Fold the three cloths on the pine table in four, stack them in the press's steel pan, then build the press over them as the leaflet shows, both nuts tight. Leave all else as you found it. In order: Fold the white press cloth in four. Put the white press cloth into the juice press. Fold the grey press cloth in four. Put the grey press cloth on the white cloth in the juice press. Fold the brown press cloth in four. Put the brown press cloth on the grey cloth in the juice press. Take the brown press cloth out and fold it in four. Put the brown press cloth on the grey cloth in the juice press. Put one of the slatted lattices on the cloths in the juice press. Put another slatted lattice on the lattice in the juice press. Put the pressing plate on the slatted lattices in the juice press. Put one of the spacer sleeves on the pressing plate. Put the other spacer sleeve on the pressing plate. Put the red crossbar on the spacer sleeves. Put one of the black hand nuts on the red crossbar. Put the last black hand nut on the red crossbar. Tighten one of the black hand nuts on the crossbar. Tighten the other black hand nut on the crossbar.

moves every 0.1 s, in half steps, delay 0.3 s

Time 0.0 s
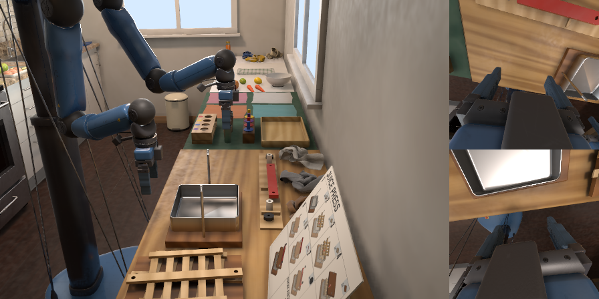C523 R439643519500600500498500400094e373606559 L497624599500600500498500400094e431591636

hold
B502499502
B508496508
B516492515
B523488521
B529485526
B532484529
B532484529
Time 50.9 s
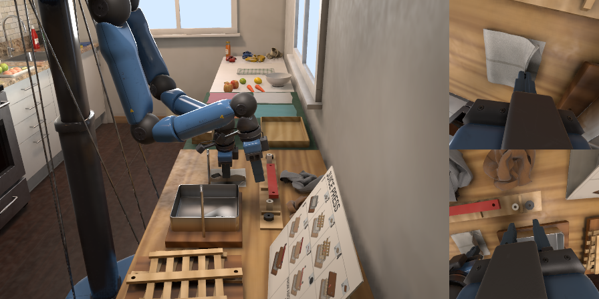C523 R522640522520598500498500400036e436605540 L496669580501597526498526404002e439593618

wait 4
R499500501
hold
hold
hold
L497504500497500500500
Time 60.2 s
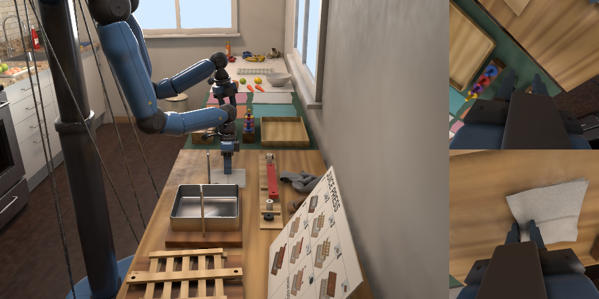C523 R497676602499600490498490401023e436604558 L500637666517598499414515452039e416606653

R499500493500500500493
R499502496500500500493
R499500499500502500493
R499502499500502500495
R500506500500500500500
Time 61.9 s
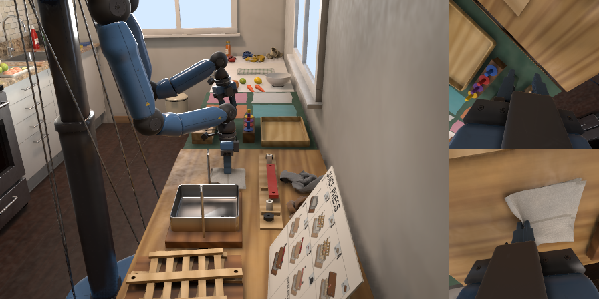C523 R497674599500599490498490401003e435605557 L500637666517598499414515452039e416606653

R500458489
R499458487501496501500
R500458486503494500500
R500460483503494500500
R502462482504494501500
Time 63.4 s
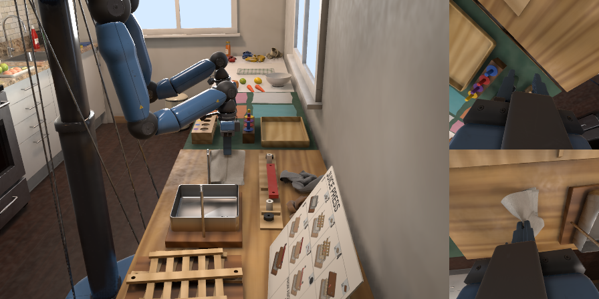C523 R498650590499600495506495400003e431606552 L500637666517598499414515452039e416606653

R501494499501496499500
R506484497501490496500
R510474493500482494500
R512466489500476494500
R514460486502474493500
R517460483502470493500
R516460482500468492500
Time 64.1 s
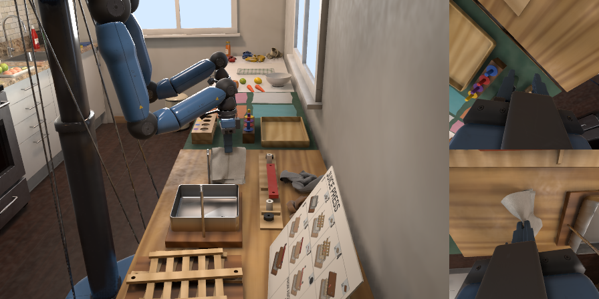C523 R499647589502600495514495401003e431606552 L500637666517598499414515452039e416606653

R517462481500470492500
R516466479499470493500
R515468478499468493500
R515470475496468493500
R515472472493470493500
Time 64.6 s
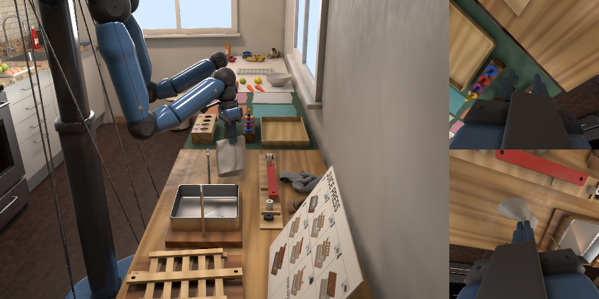C523 R503636585510599498540494409003e431606551 L500637666517598499414515452039e416606653

R515472469493470493500
R515472466493470493500
R515474463493470493500
R515476463492468494500
R512478461492468494500
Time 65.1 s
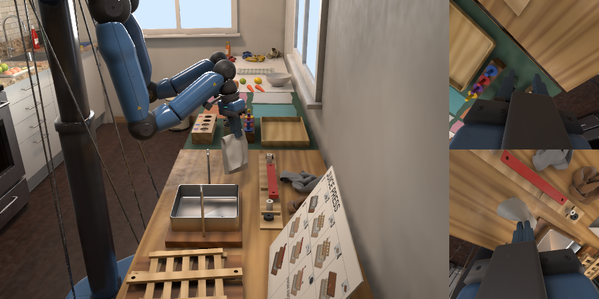C523 R508627576518598499567486427003e432606550 L500637666517598499414515452039e416606653

R512482458493470493500
R509484458493470493500
R506486455493470493500
R502490451492472494500
R497494448492474494500
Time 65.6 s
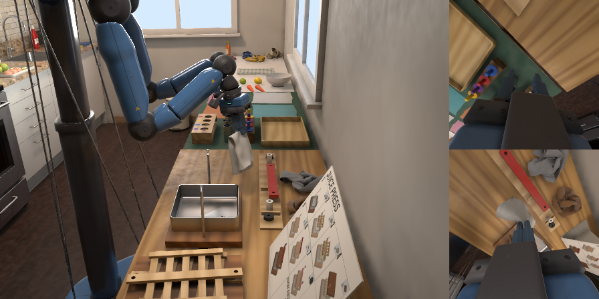C523 R512621565525597499585478452003e431606548 L501637666517598499414515452039e416606653

R494496442493478496500
R488498433493480496500
R484496429492480497500
R480496428492480497500
R477498430493480496500
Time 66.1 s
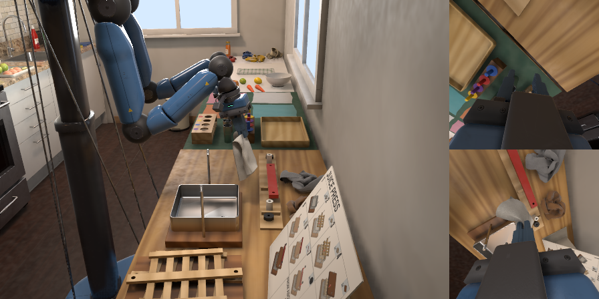C523 R512619552530595499592471474003e428606545 L500637666517598499414515452039e416606653

R476498435493480496500
R474504442494486500500
R471516447496494504500
R471528456498498507500
R472536463498500507500
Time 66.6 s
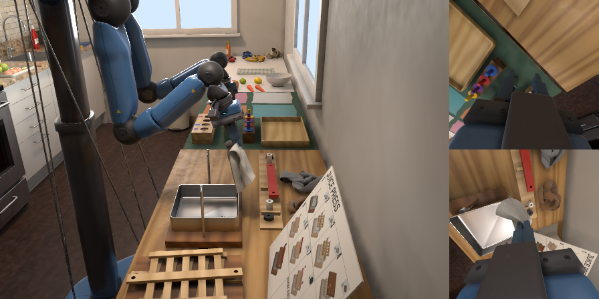C523 R506618533534594500594467494003e421607544 L500637666517598499414515452039e416606653

R475534471498500507500
R478528480
R486518488500500503500
R493508496
hold
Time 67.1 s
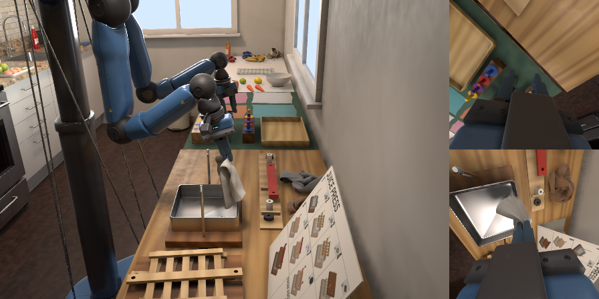C523 R499626521528596499596472498003e416607546 L500637666517598499414515452039e416606653

hold
hold
hold
hold
hold
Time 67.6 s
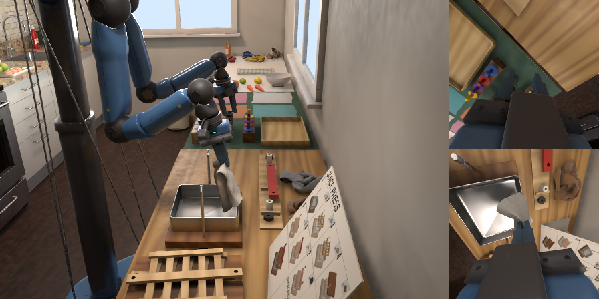C523 R497628520527596499596473498003e414607547 L500637666517598499414515452039e416606653

hold
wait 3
R497506500500500503500
R494514500500500506500
R492522500500500506500
R489528500500500508500
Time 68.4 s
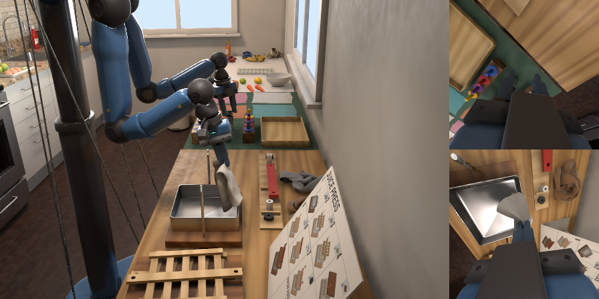C523 R497628520527596499596473498003e414607547 L500637666517598499414515452039e416606653

R484530501500500511500
R483530500500500511500
R482530501500500511500
R482530501501500513500
R479528501501500513500
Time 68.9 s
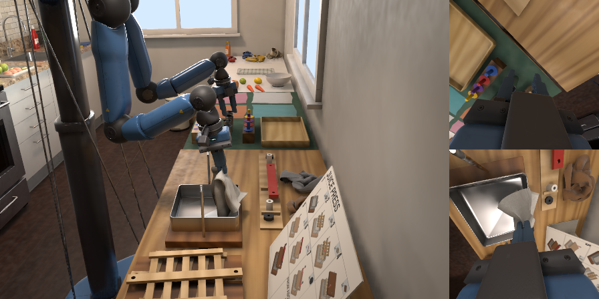C523 R494636520519598499598481498003e413607547 L500637666517598499414515452039e416606653

R477528500500500511500
R477528500500500511500
R477526502501500510500
R477522502500500508500
R480520500500500508500
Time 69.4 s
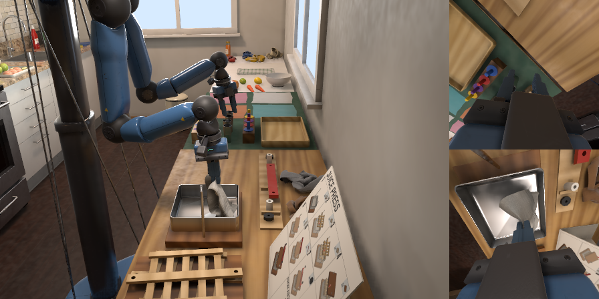C523 R489643520509600500600491498003e412606547 L500637666517598499414515452039e416606653

R486516500500500506500
R489510500499500504500
R493506501500500503500
hold
hold
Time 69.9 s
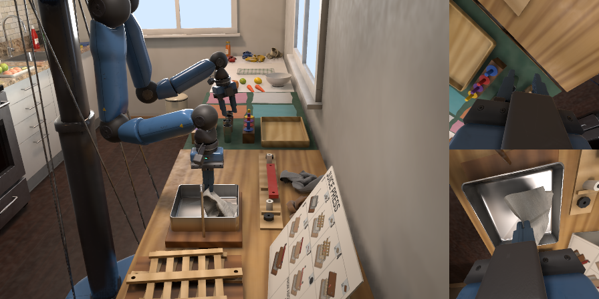C523 R483649520501600500600499498003e410606548 L500637666517598499414515452039e416606653

hold
hold
R494492500499500501500
R487484501496500501500
R484478501493500501500
R486474500491500503500
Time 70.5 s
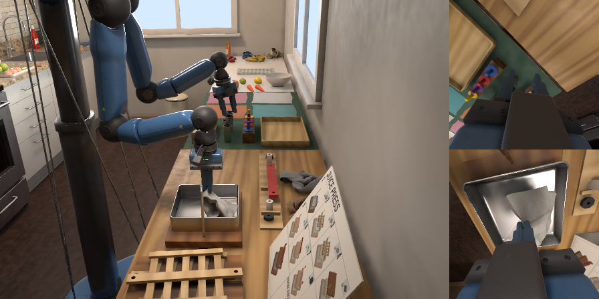C523 R482650520500600500600500497003e409606548 L500637666517598499414515452039e416606653

R493470498493500498500
R501468499497500494500
R511466500500500492500
R520466500500500489500
R524468499502500487500
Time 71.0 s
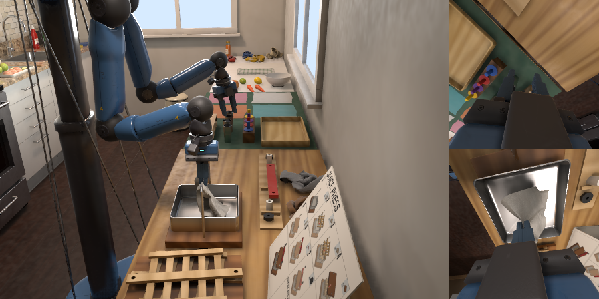C523 R480642520501600494600499497003e407606549 L500637666517598499414515452039e416606653

R526470498502498487500
R528474498503498489500
R533478499504500490500
R535480499506500489500
R537486498506500489500
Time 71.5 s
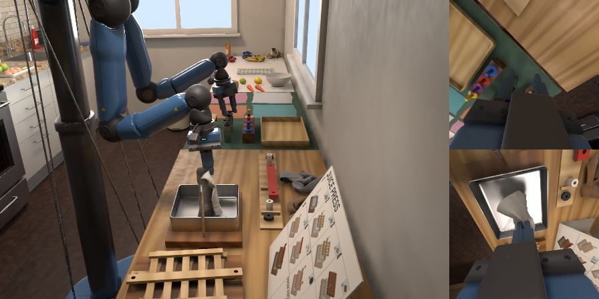C523 R485634520511599495599489498003e409606548 L500637666517598499414515452039e416606653

R537492498503500492500
R535498499502500493500
R532502502500500494500
R528502501500500494500
R524502499
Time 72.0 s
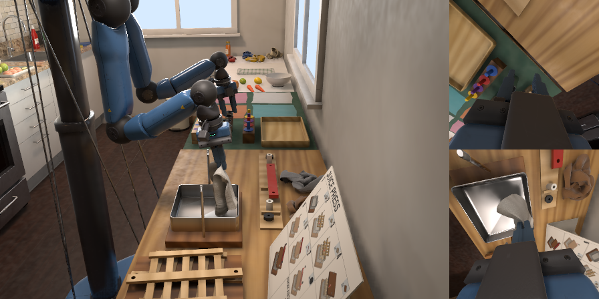C523 R496631520520598499598480497003e416607546 L500637666517598499414515452039e416606653

R517502497500500497500
R508500500
hold
hold
R499500499
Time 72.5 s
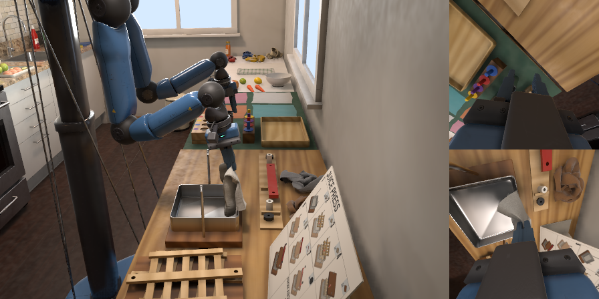C523 R502631519523597499597477497003e420607544 L501637666517598499414515452039e416606653

hold
hold
hold
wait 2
R497508500
R494516500500500503500
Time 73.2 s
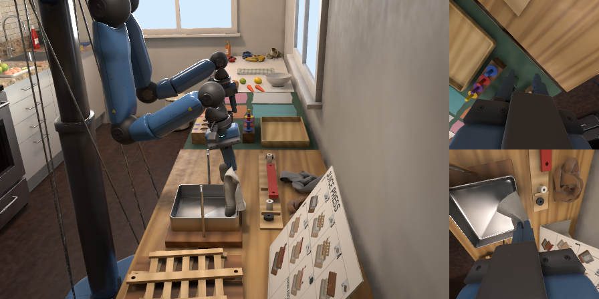C523 R502631519523597499597477497003e420607544 L500637666517598499414515452039e416606653

R490520501
R484520501500500506500
R479516501500500508500
R473512501501500510500
R467508501501500510500
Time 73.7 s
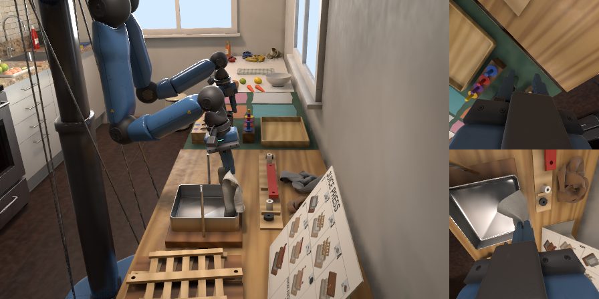C523 R500635520522598499598478498003e418607545 L500637666517598499414515452039e416606653

R462508501500500511500
R465510501498500513500
R466512502497500511500
R467512501497500511500
R467514501497500511500
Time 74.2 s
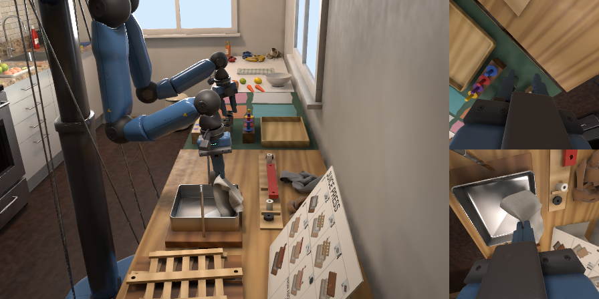C523 R491639520510599499599490497003e414607546 L500637666517598499414515452039e416606653

R469516502497500511500
R470518501497500511500
R473518501497500511500
R475520500498500510500
R477520500500500508500
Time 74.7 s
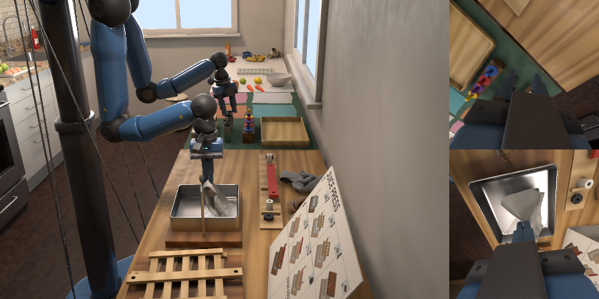C523 R483642520501600496600499498003e410606548 L500637666517598499414515452039e416606653

R482518501500500508500
R484514501498500507500
R489510500499500504500
R494506500500500503500
hold
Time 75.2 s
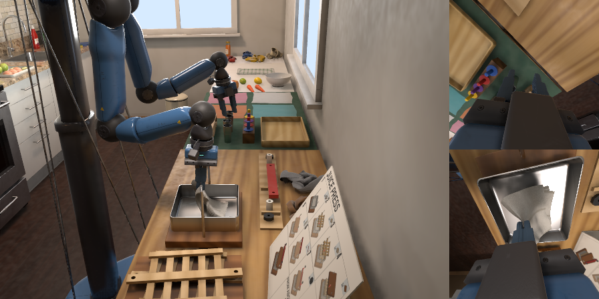C523 R477648520492600495600508497003e408606549 L500637666517598499414515452039e416606653

hold
hold
R497504500
R492510500500500503500
R484516501501500504500
R483520503503500506500
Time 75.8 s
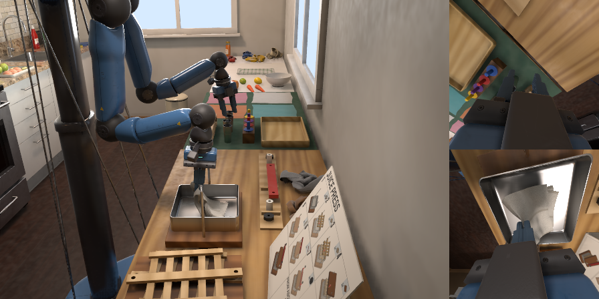C523 R476649520491599495600509497003e407606549 L500637666517598499414515452039e416606653

R484524501503500506500
R483526500500500506500
R483526500500500506500
R486526500503500506500
R489526500504502504500
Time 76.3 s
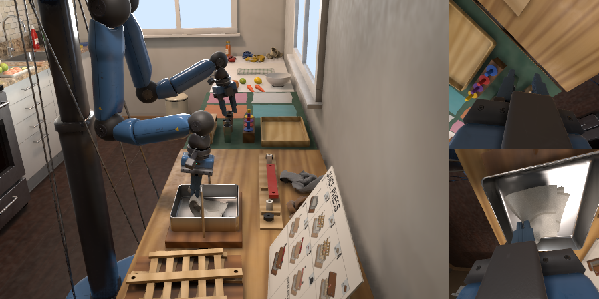C523 R472655520486599496599514498003e405606550 L500637666517598499414515452039e416606653

R490526501503502503500
R490526501503500503500
R492522500503500503500
R494518500
R497512500501500501500
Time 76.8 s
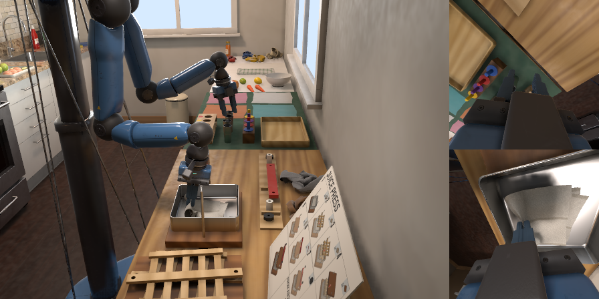C523 R468663520482598499598518497003e404605550 L500637666517598499414515452039e416606653

R497506500
hold
hold
hold
R500502500
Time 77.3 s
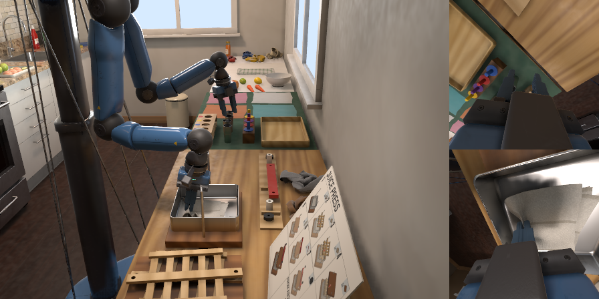C523 R467666520480598500598520497003e405605551 L500637666517598499414515452039e416606653

R499506499500500503509
R496506499501500504500
R493504498501500504514
R489504497500500506500
R486502497
R486502497500500506500
R485504495500500506500
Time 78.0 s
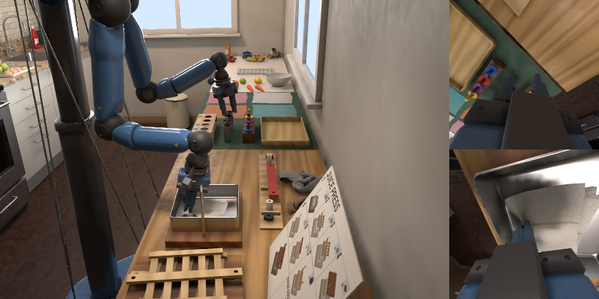C523 R466667520478598501598522498008e405606550 L500637666517598499414515452039e416606653

hold
hold
hold
R499486499500500500500
R501468499500500497500
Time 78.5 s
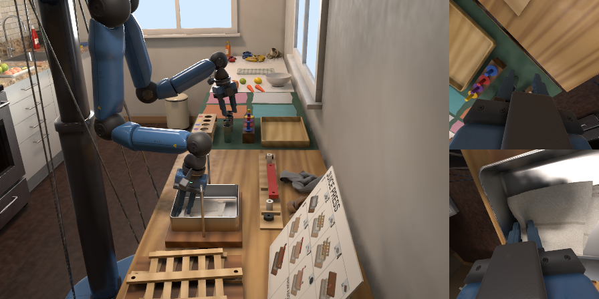C523 R463667519475597500597525498017e405605551 L500637666517598499414515452039e416606653

R510456502500502494500 L500498500
R518450502499502490503
R538448502499506484500
R554450504498510480505
R564454503499510479500
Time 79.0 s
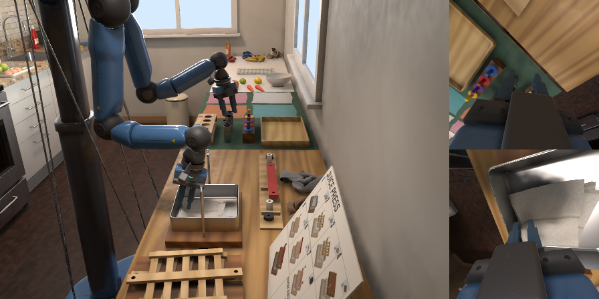C523 R465660519478598500597522497017e404605551 L500636666517598499414515452039e416606653

R568460501499512479506
R564468503499518482500
R558472502500524483500
R554474501502528484500
R550476499502528487500
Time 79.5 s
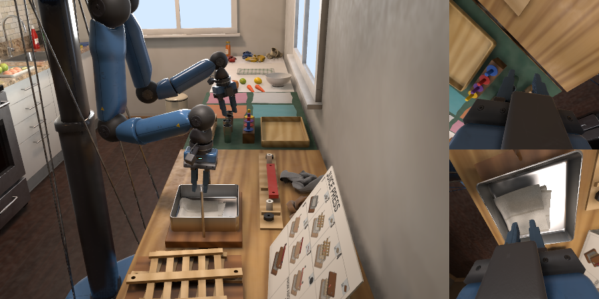C523 R479648520495600500599505488023e409606549 L501636666517598499414515452039e416606654

R545482498502524487500
R538488499500520489503
R530492499500518492500
R521494499502512493500
R511496500501506496500
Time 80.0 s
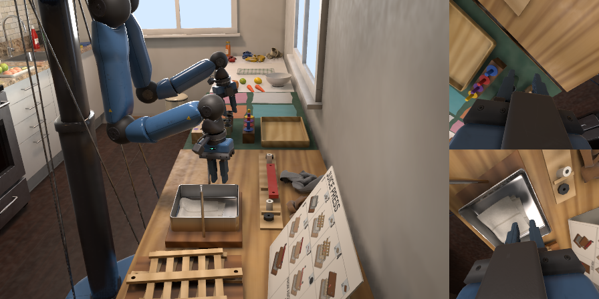C523 R494641520510600500592491463023e417607545 L501636666517598499414515452039e416606654

hold
hold
hold
hold
R517496512501502499500
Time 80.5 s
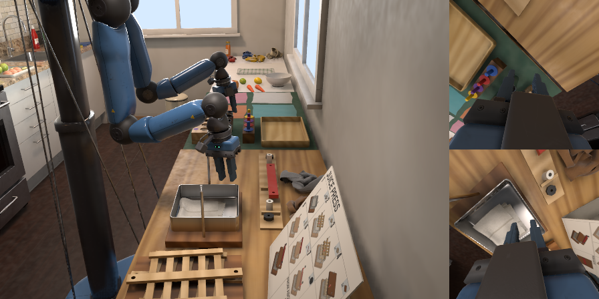C523 R498640520514599500589488456026e419607545 L500636666517598499414515452039e416606654

R535492527503502497500
R552486539504504496500
R561484549506506494503
R568486556507506493500
R571486562509506492504
R571488565509506492500
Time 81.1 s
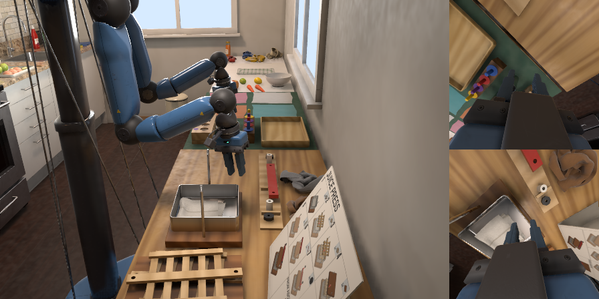C523 R509637528517599502587486452026e426607543 L500636666517598499414515452039e416606654

R570492566509504494500
R567496569509504497500
R565498570508504500500
R562500570507504502500
R561502572507504502500
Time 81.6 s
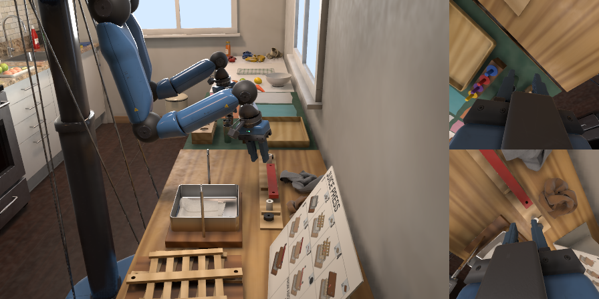C523 R526635545522597508584486447030e437605543 L500636666517598499414515452039e416606654

R558504575507502504500
R559504576507502504503
R558504577507504502500
R555506577507504502500
R547508572507502502500
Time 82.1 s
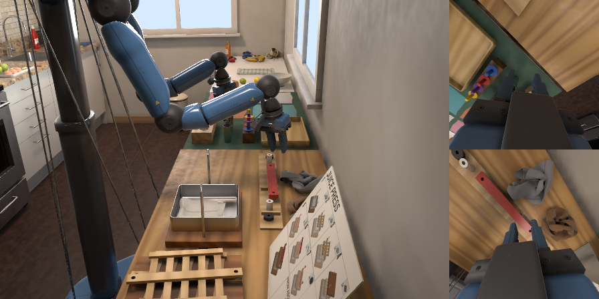C523 R544636565519597513582492444030e454600548 L501636666517598499414515452039e416606654

R540510562507502502500
R530510549
R522506534503502500500
R511502517
hold
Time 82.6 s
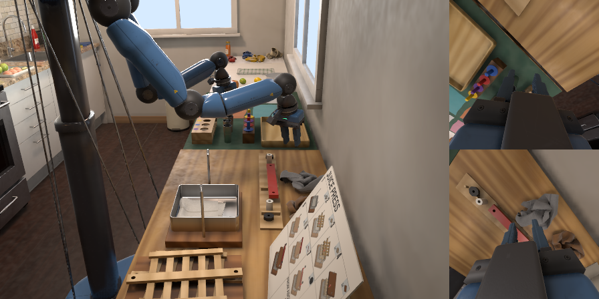C523 R557638585517597518581497441033e469591556 L501637666517598499414515452039e416606654

hold
R499500499
hold
hold
R500504500 L500504500
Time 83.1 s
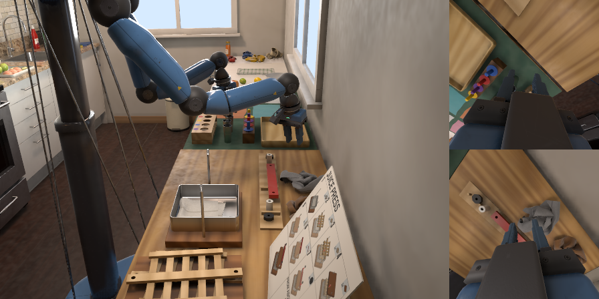C523 R559639588517597519580498440033e472589558 L501636666517598499414515452039e416606654

R500516500e500514500 L500516500e500514500
R500530500e500532500 L500532500e500532500
R500544500e500542500 L500544500e500542500
R500552500e500542500 L500550500e497542500
R500548500e500540500 L500548500e497540500
R500538500e500540500 L500540500e500540500
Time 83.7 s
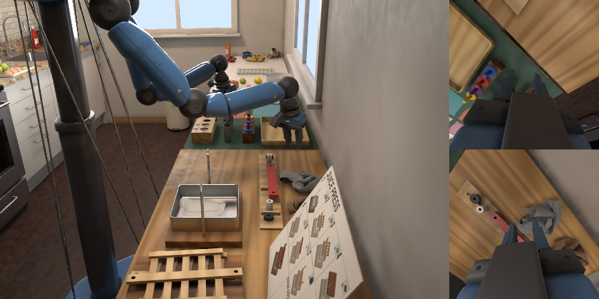C523 R559644588517597519580498440033e472595558 L501642666517598499414515452039e416612653

R500536500e500540500 L497538500e500540500
R497536500e500540500 L497534500e500540500
R499526499e500538500 L500524500e504538501
R500510500e503522500 L500510500e506522500
hold
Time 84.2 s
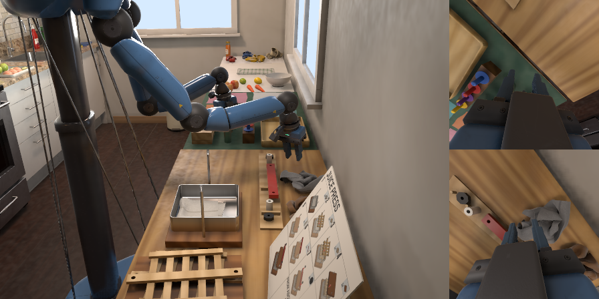C523 R559656588517597519580498440033e472604558 L501653666517598499414515452039e416621653

hold
hold
hold
R503512506
R510524513
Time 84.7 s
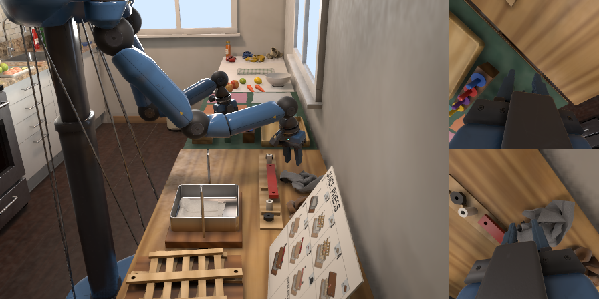C523 R559659588517597519580498440033e472609558 L501656666517598499414515452039e416626654

R514530514
R512534513
R507536507
R503534503
R501530501
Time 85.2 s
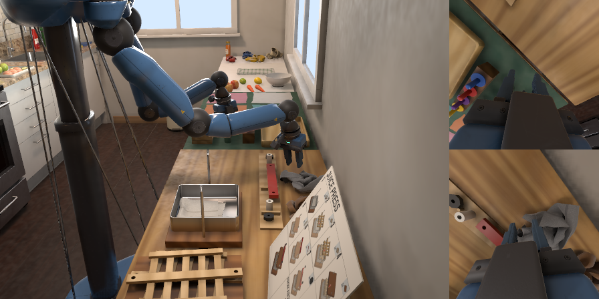C523 R561664591517597519580498440033e474607559 L500656666517598499414515452039e416626653

R500528500
R500524500
R500518500
R500512500
R499508499
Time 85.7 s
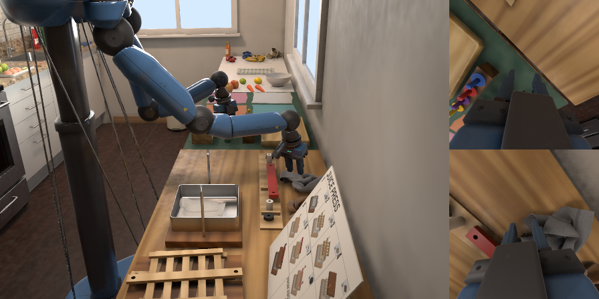C523 R562673592517597519580498441033e475606560 L500656666517598499414515452039e416626653

hold
hold
hold
R497506500501500501493
R499506499
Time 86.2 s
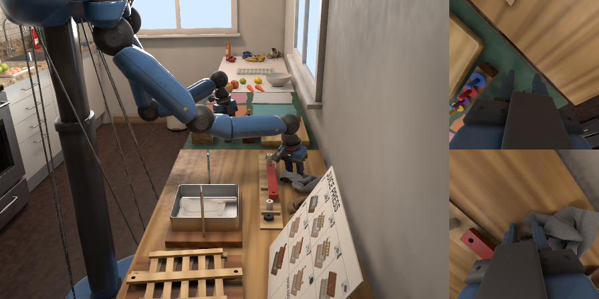C523 R562675592517597519580497441033e476605560 L500656666518598499414515452039e416626653

hold
hold
hold
hold
R497506500500500503494
hold
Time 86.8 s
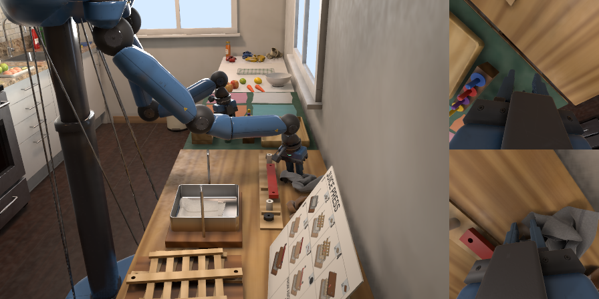C523 R562675591517597519580497441026e476605560 L500656666518598499414515452039e416626653

hold
hold
R497506500501500501493
hold
hold
hold
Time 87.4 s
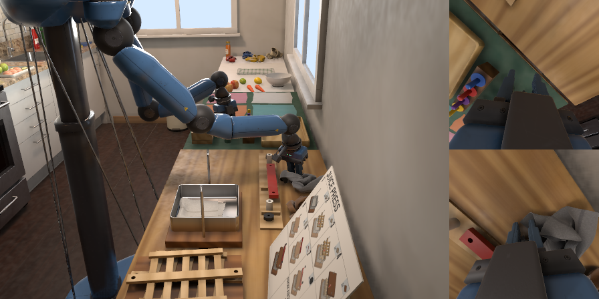C523 R562675591517597519580498441020e476605560 L500656666518598499414515452039e416626653

R497506500500500500486
R499506499
R497506500500500503500
hold
hold
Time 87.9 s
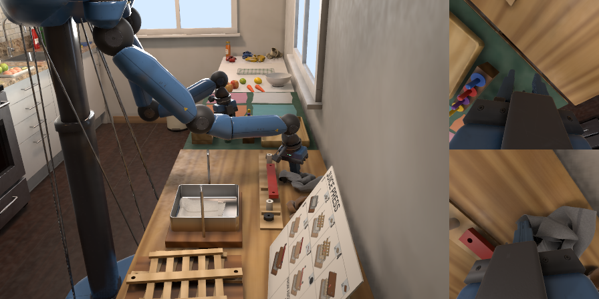C523 R562675591518597519580497441000e476605560 L500656666518598499414515452039e416626653

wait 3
R497502500
R497496500
R500490500
R500486500500500500510
R499486501496500501500
